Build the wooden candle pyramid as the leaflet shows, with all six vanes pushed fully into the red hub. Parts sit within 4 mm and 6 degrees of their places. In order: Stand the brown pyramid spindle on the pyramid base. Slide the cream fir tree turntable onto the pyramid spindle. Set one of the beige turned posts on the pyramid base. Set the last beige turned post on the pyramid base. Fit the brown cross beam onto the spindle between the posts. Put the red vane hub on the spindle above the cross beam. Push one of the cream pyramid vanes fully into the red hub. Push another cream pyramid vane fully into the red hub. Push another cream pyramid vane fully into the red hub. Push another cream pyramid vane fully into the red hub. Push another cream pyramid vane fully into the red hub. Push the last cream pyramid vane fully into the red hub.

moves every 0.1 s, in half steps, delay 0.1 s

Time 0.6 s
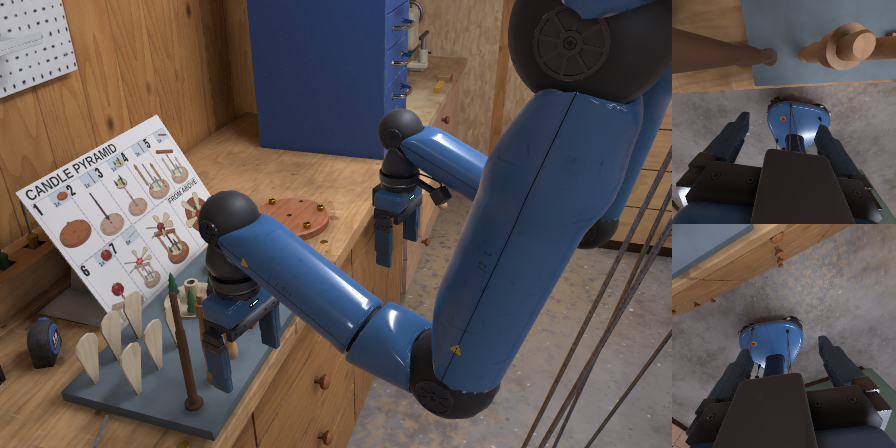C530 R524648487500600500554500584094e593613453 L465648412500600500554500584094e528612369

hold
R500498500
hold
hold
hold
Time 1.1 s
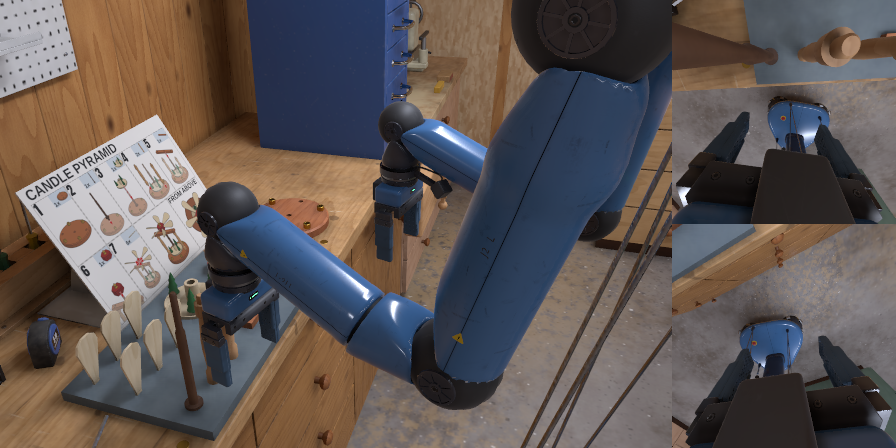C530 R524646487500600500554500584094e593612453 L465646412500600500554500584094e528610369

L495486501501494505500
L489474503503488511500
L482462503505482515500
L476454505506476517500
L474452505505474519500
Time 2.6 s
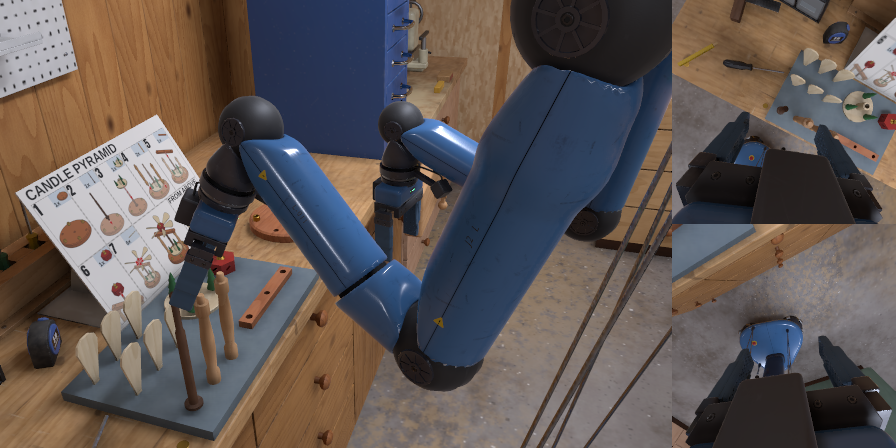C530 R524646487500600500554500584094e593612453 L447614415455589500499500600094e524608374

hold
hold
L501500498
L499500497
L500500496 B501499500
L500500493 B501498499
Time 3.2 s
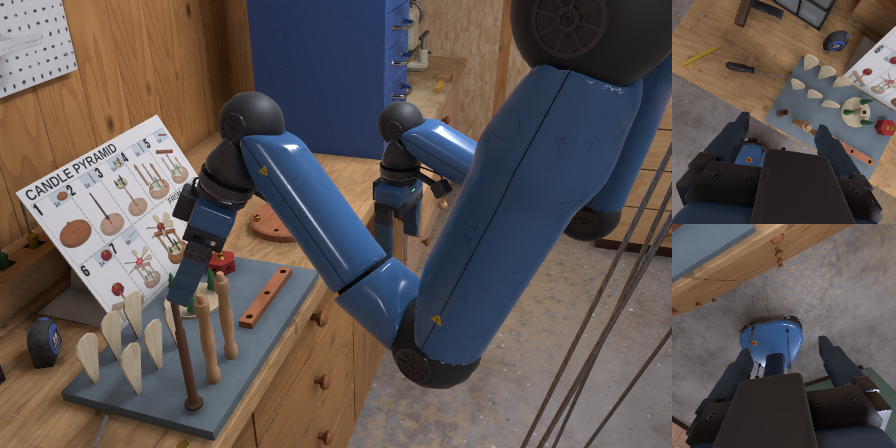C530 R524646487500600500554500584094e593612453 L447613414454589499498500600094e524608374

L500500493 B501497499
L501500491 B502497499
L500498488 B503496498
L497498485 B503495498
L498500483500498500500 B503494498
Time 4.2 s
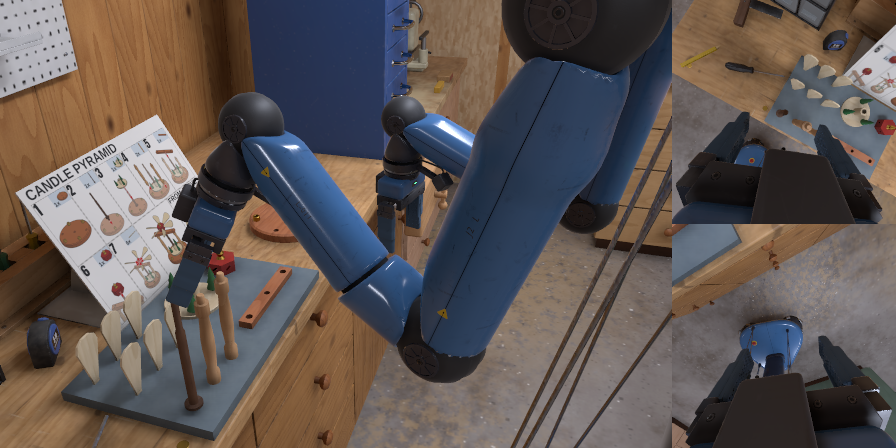C530 R526646495500600500555500583094e594612460 L447613414454589499498500600094e526609378

L498500471 B506490496
L498500471500498500500 B506490496
L498500468 B505490496
L497500466498498499500 B506489496
L498498464 B506488496
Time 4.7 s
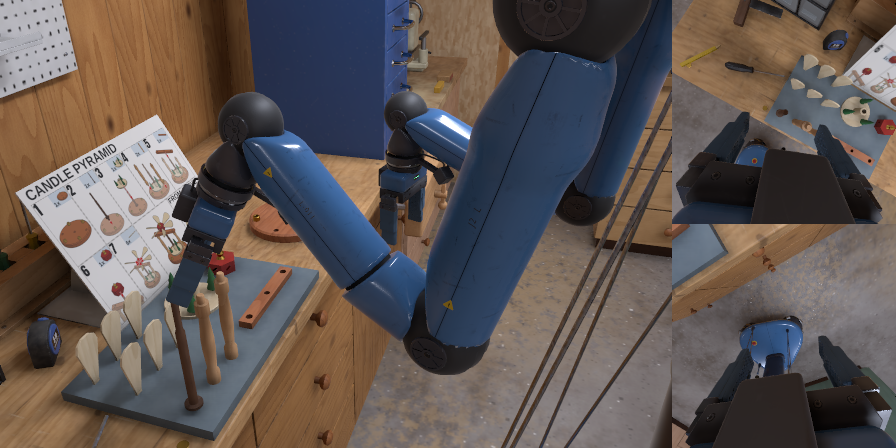C530 R528646502500600500556500583094e596612466 L447613414455589499498500600094e528610382

L496498463500498500500 B507488496
L496500463 B507488495
L497500461500498500500 B507487495
L497500459499496502500 B507487495
L497500459 B508487495
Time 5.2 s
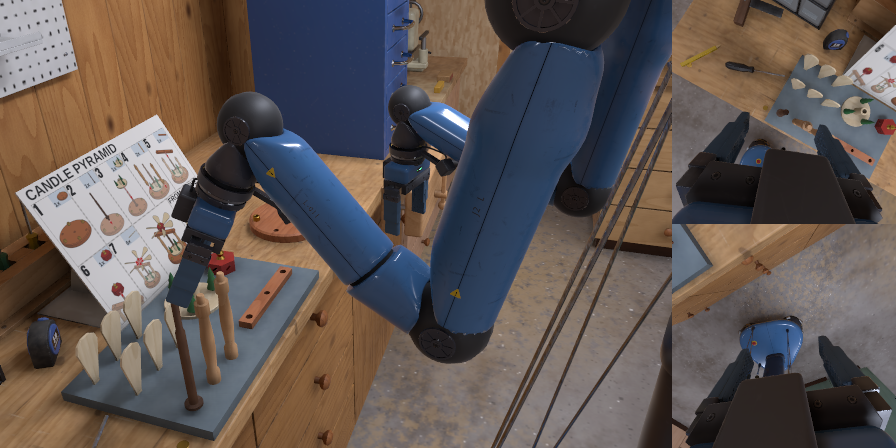C530 R531646511500600500558500582094e597612474 L447613414454589499498500600094e530611388

L498500457500498500500 B508486494
L498500457 B508485494
L498498457500498500500 B508485495
L496498456498496499500 B508486495
L496500456 B508486494
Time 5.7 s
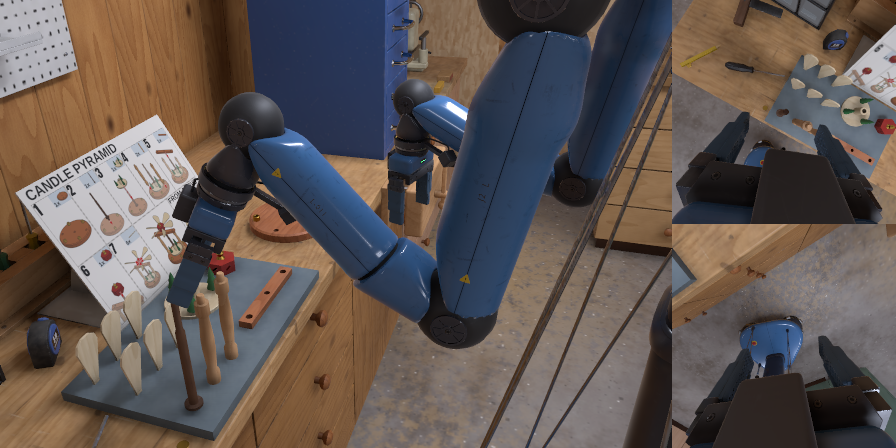C530 R534646521500600500560500580094e600612483 L447613414455589499498500600094e532611395

L495500453500498500500 B508485494
L495500453 B508485495
L497498454499496502500 B508485495
L497498454 B509485494
L497500454 B509485494
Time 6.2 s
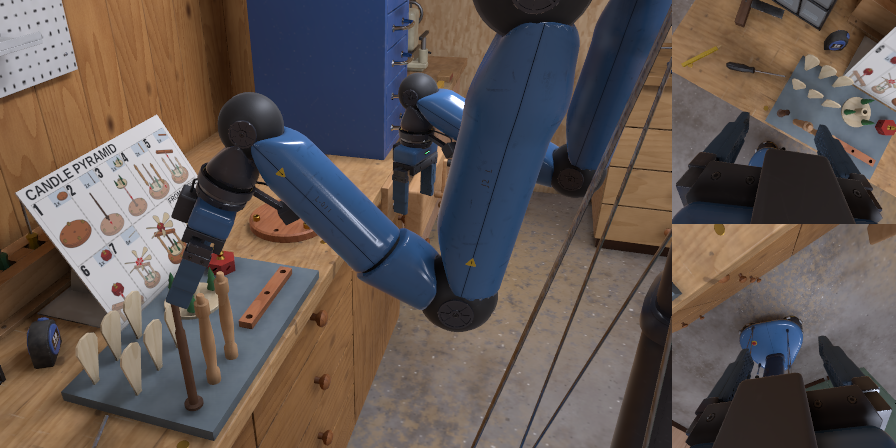C530 R537646532500600500561500579094e602612492 L447613414454589499498500600094e535612403

L496500456500498500500 B508485494
L496500456500496500500 B508485494
L497498454 B508485494
L497498454500498500500 B508485495
L496500456498498499500 B508485495
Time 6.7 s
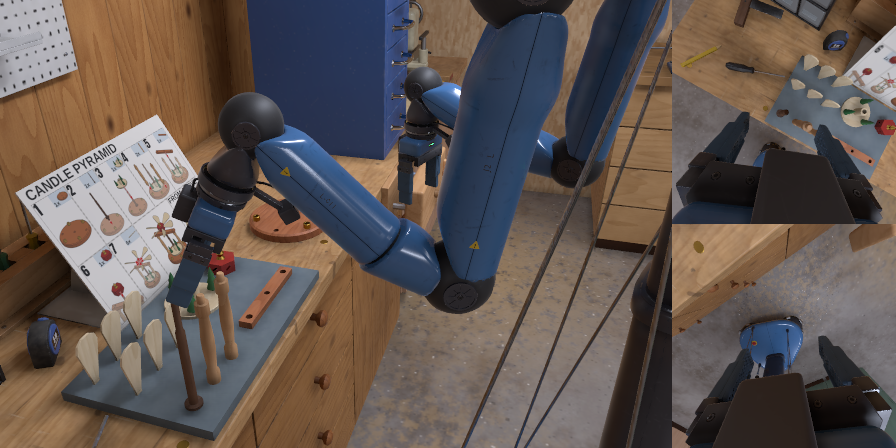C530 R541646541500600500563500578094e605612499 L447613414454589500498500600094e535612410

L497500459498498499500 B508486495
L497500459500496500500 B508487495
L497500459 B508487495
L497500459500498500500 B507487495
L497500461 B507487495
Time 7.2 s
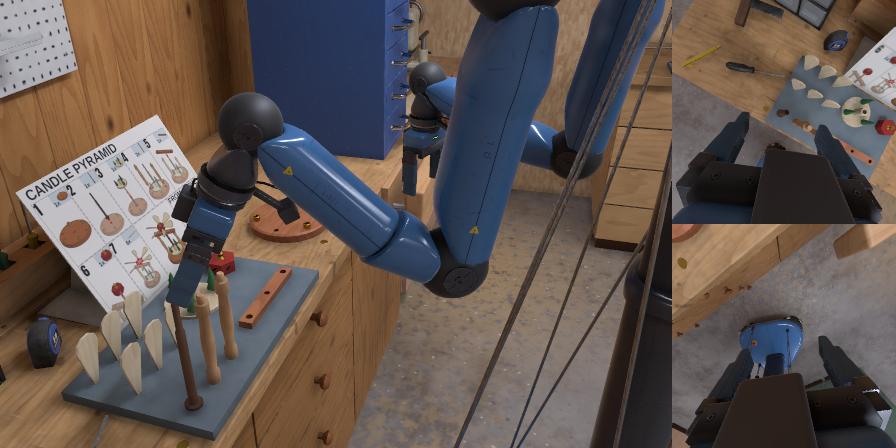C530 R544646551500600500564500576094e607612508 L447613414454589499498500600094e535612419

L499500462500498500500 B507487495
L498498464 B507488495
L497498466497498501500 B506489496
L497500466 B506489496
L496500467500498500500 B506489496
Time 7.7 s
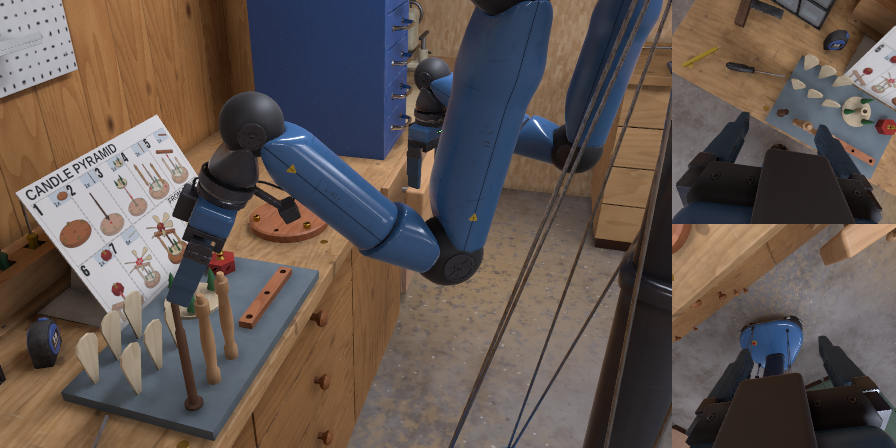C530 R548646560500600500566500575094e610612517 L447613414454589499498501600094e535611427

L498500468 B505490496
L498500471500498500500 B505491496
L499500474 B505491497
L498498476500498500500 B505492497
L497500477 B504493497
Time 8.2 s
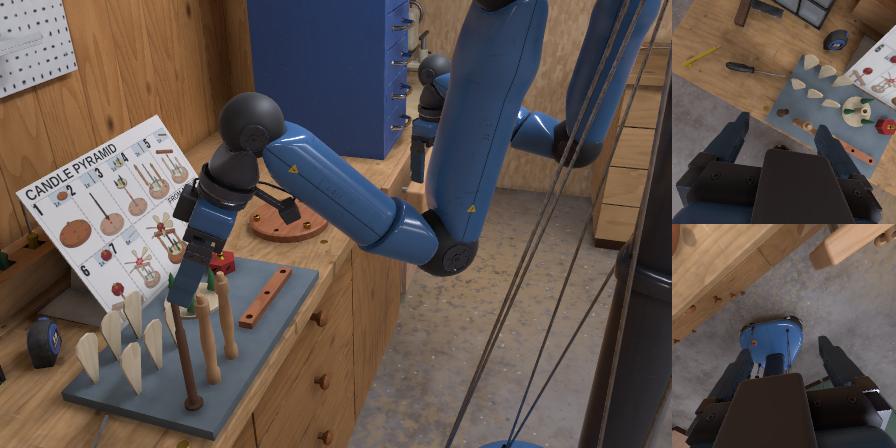C530 R551646566500600500567500574094e612612522 L447613414454589499498500600094e534611431

L499500478500498500500 B504494497
L498500480 B503494498
L498500483 B503494498
L499498486 B502495498
L500498488 B502496499
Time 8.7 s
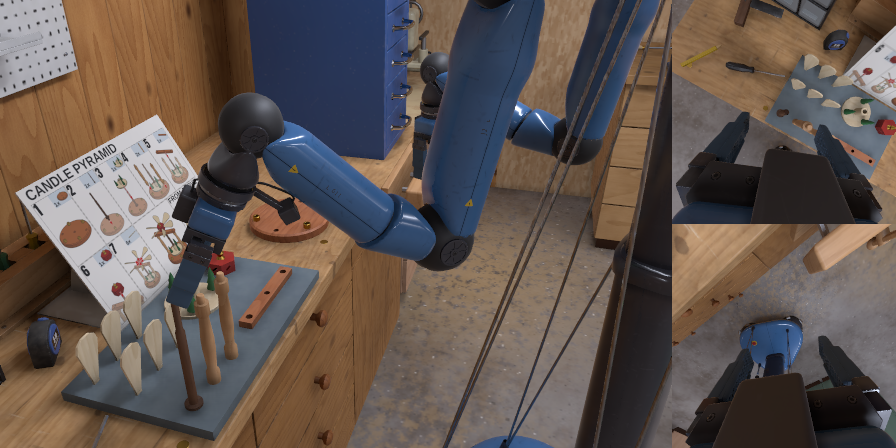C530 R552646570500600500568500574094e614612525 L447613414454589499498500600094e533611434

L499500490 B502497499
L500500493500498500500 B502498499
L499500495 B501499499
hold
hold
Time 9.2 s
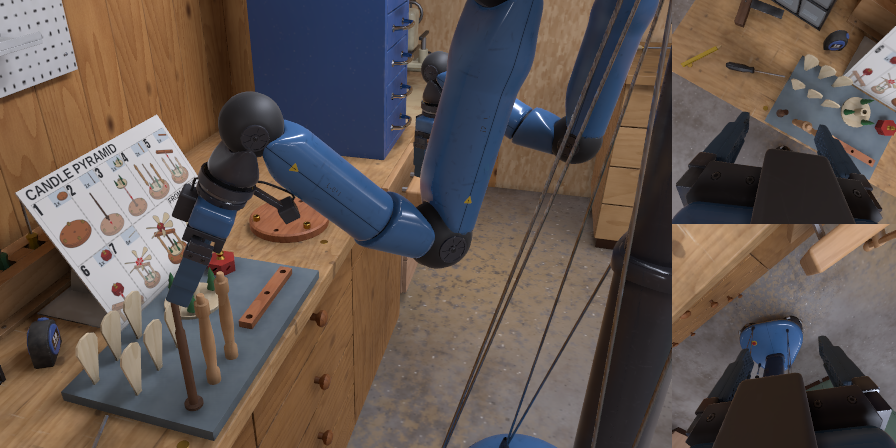C530 R553646572500600500568500574094e614612527 L447613414454589499498500600094e533611435

hold
hold
hold
hold
L492516502500500500460
L484532504500500500460
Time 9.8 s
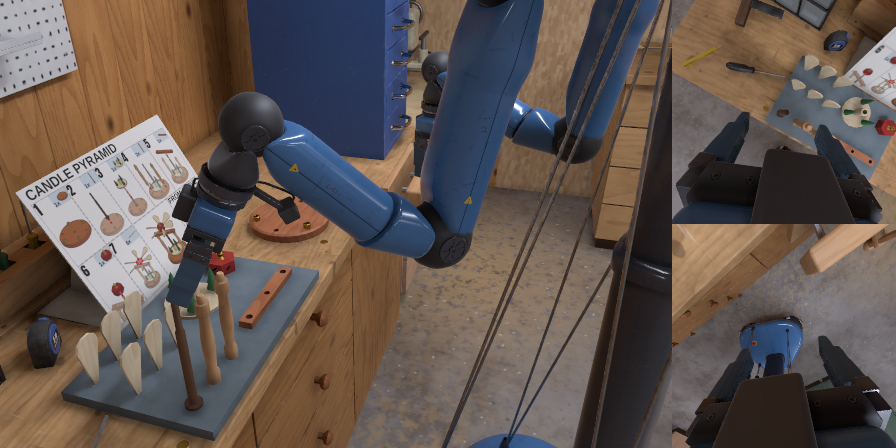C530 R553646572500600500568500574094e614612527 L447613414454589499498500600094e533611435

L480538502500500500460
L479538500
L479540500500500500460
L479540500500500500468
L481536501
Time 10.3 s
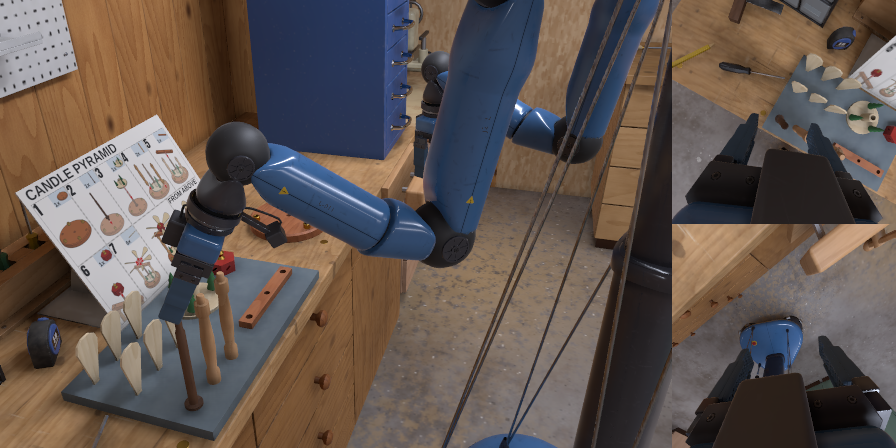C530 R553646572500600500568500574094e614612527 L441625415455589499498500600056e534611436

L484530500
L490518501
hold
hold
hold
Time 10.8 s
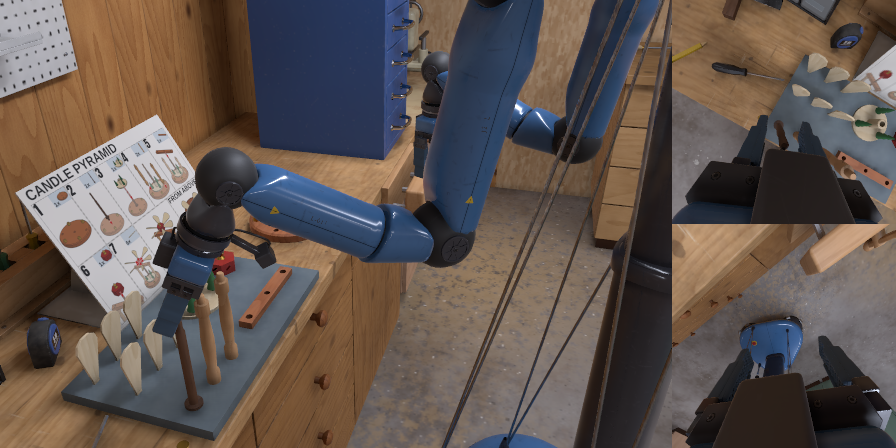C530 R553646572500600500568500574094e614612527 L438630415455589499498500600045e534611436

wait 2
L501500498500500500460
L501500498500500500460
L500500500500500500460
hold
L500498500500500500466
hold
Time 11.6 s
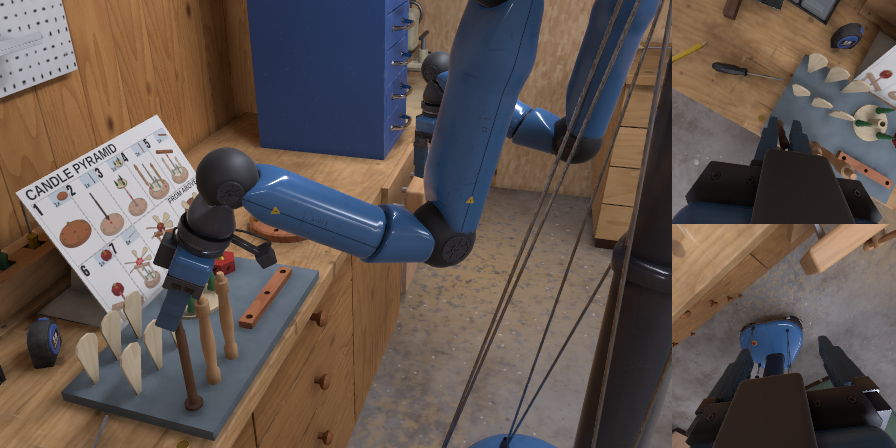C530 R553646572500600500568500574094e614612527 L438630415455589499498500600009e534611436

hold
hold
L500486500
L500464500
L494446506500502500500
L483436518500504500500
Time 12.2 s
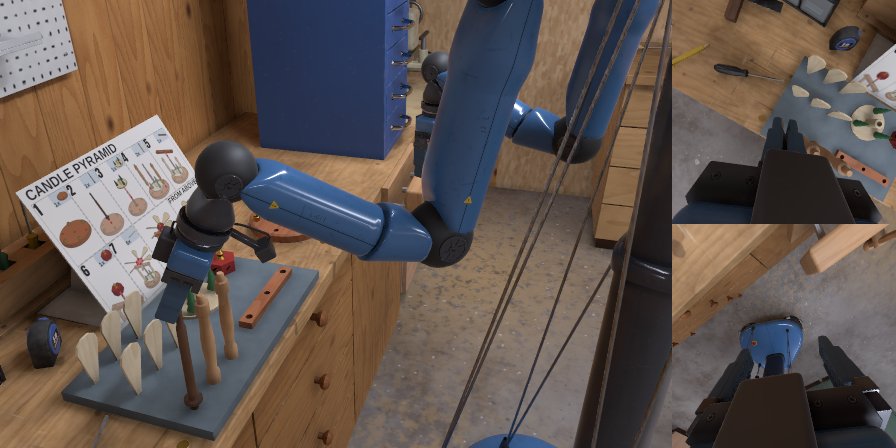C530 R553646572500600500568500574094e614612527 L438625415454589499498500600009e531610435

L471442541500508500500
L462458568500512500500
L468476590500514500500
L488486604500514500500
L506492608502514501500
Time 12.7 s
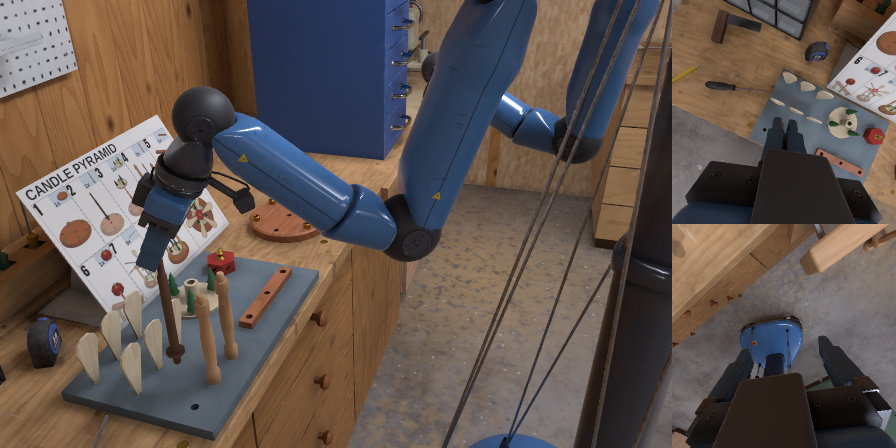C530 R553646572500600500568500574094e614612527 L431614429455589502506500600009e522608437

L518496608502514501500
L522498605500514500500
L522498605500514500500
L519498606503514499500
L519500606503514499500
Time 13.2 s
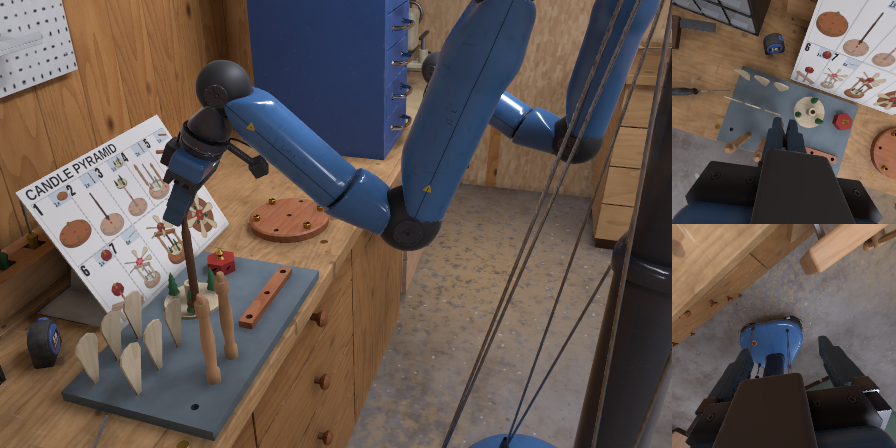C530 R553646572500600500568500574094e614612527 L435612461455589509520501598009e524608446

L518500608500514500500
L518498608500514500500
L521496607503514499500
L522496605502514501500
L520498604500514500500
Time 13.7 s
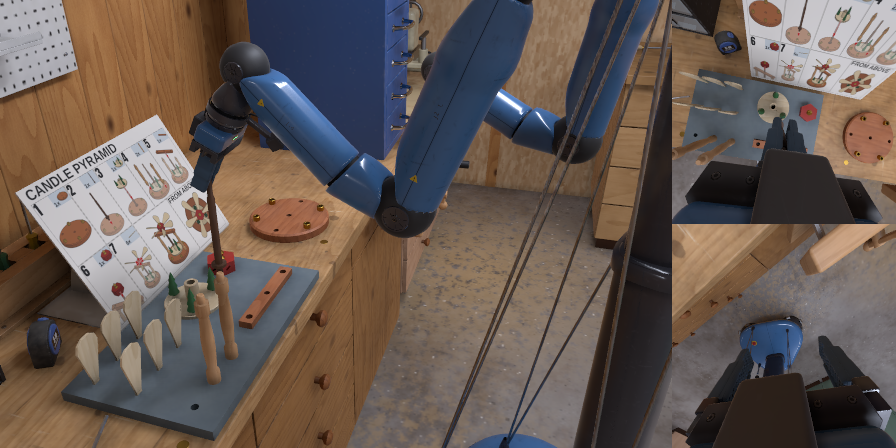C530 R553646572500600500568500574094e614612527 L439612488457589514531500595009e523607453

L519498606500514500500
L521500607501514498500
L524500605503514499500
L529502605502512501500
L532504603500512500500
